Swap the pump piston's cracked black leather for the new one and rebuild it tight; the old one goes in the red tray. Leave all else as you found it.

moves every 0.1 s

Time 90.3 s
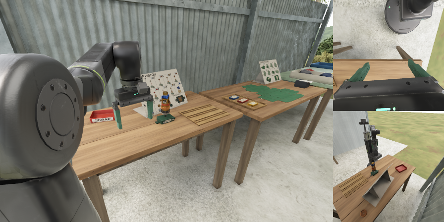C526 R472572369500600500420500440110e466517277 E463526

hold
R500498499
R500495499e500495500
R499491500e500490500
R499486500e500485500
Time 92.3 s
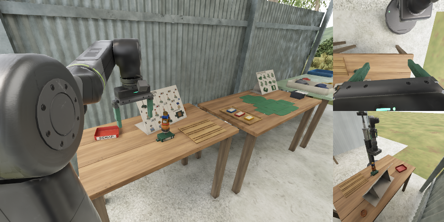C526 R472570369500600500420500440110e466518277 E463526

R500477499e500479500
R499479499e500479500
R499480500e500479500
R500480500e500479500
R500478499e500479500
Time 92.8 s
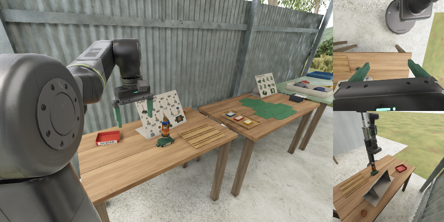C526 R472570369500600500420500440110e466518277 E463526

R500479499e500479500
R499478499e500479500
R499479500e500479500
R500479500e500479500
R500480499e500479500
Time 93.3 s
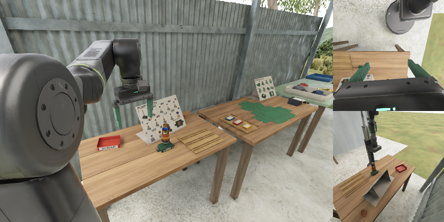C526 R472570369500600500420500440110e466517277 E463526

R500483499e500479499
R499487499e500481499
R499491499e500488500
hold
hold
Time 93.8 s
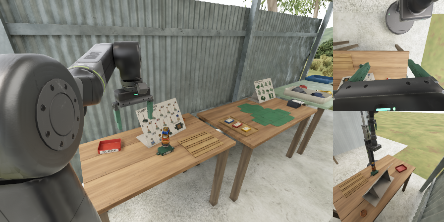C526 R472572369500600500420500440110e466517276 E463526

hold
hold
R495501496500499500460
R489505491500498500460
R478510484500496500460
R469513477500494500500
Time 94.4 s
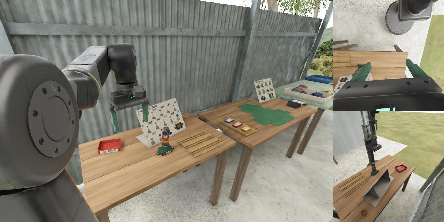C526 R467574365500600500422500437091e466517273 E463526

R462517472500493500465
R460518470500492500500
R459519470500492501500
R458519470500492501500
R458520470500491501500
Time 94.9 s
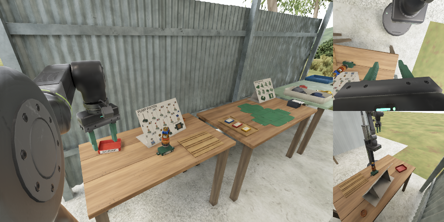C526 R446584350500600500432500427056e471517261 E463526

R458519470500491501500
R459519470500492501500
R458520470500492500500
R458520470499492500500
R458519470499492501500
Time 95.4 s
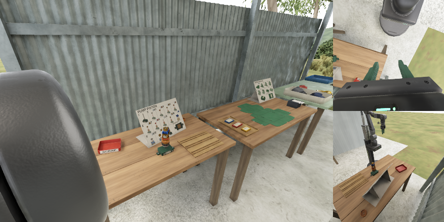C526 R424595334501600500444501417056e478518261 E463526

R458519471500492501500
R458520471500492501500
R458520470499492501500
R458520470499492501500
R458520470499492501500
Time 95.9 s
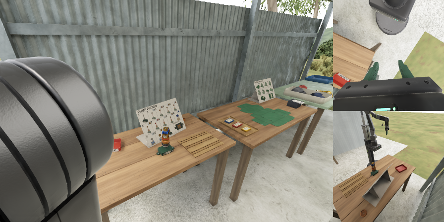C526 R403606318501600500457501410056e474517268 E463526

R458520470499492501500
R458519471500492501500
R457520471500492501500
R457520470499491501500
R458520470499491501500
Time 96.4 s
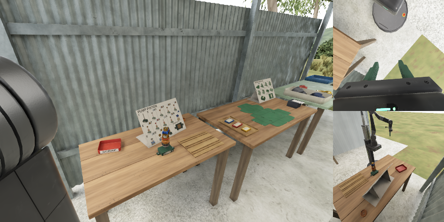C526 R381617302500600500471501404056e458517273 E463526

R458519471500492500500
R458519471500492500500
R460519472499492501500
R465517476499493501500
R475512483499495501500
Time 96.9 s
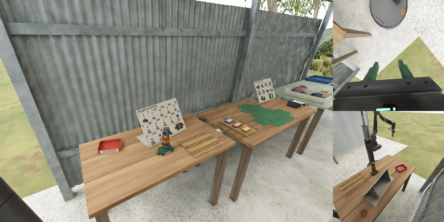C526 R360627287501600500485501401056e438521271 E463526

R484507489500497501500
hold
R499500499
hold
hold
hold
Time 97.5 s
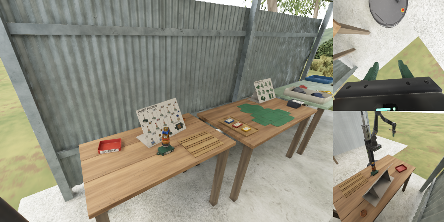C526 R356629283500600500488500401056e434522270 E463526

hold
R502499501
hold
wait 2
B501499499
B503495497
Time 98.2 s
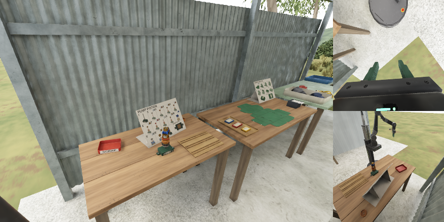C526 R356628284500600501488500401056e434522270 E463526

B506489494
B510482491
B513477488
B516471484
B519466481
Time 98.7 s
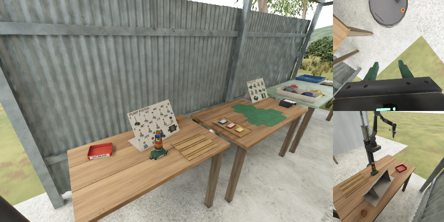C526 R356628284500600501488501401056e434522268 E463526

B522461479
B524456476
B526452474
B529448472
B531444470
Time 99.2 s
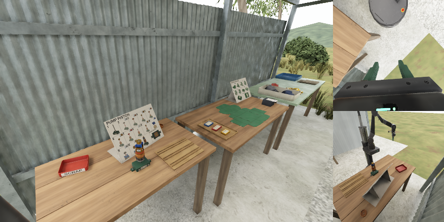C526 R356628284500600501488501401056e433522267 E463526

B532441468
B533439467
B534437466
B534435465
B535434464
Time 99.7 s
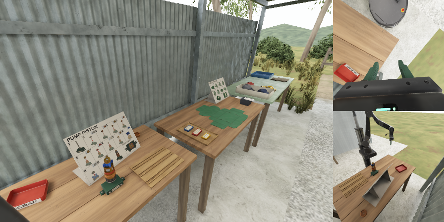C526 R356629284500600500488500401056e433522266 E463526

B535435464
B535435465
B534436466
B534437466
B533439467
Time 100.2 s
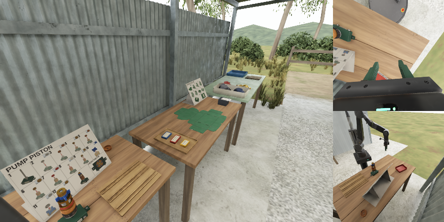C526 R356628284500600500488500401056e433522266 E463526

B531442468
B530445470
B528449472
B526453475
B523458477
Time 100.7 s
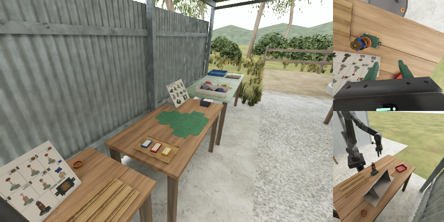C526 R356628283500600500488500401056e433522267 E463526

B521462479
B518467482
B515473485
B512479488
B509484491
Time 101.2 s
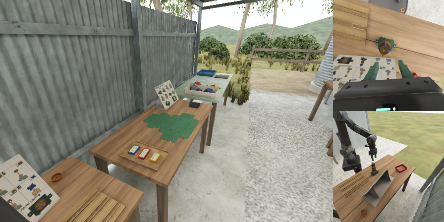C526 R356628283500600500488500401056e434522269 E463526

B506490495
hold
hold
hold
hold
